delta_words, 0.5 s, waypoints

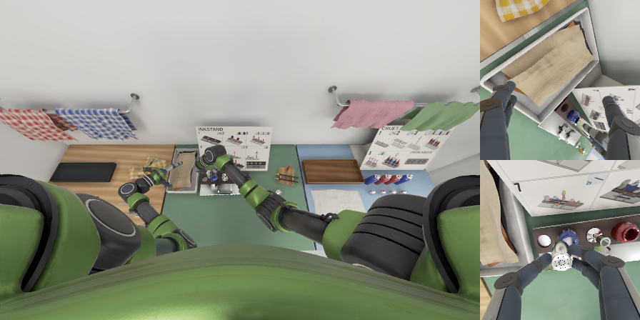R -177 843 350, 1 100 0, 100 -1 -1, 24, tips 0 -20 145, 12 21 147, -12 21 147. L -367 832 339, 32 83 46, 53 -56 64, 126, tips 0 75 145, 12 -74 147, -12 -74 147. Base. Head 0 63. Camera 959, 0 89 46, 100 0 0

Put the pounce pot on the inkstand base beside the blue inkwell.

R left 40 down 39 away 1 tipaway 0 close 15t500507498i500495499m500495499 L right 0t500500500i500501500m500500500 B500500500
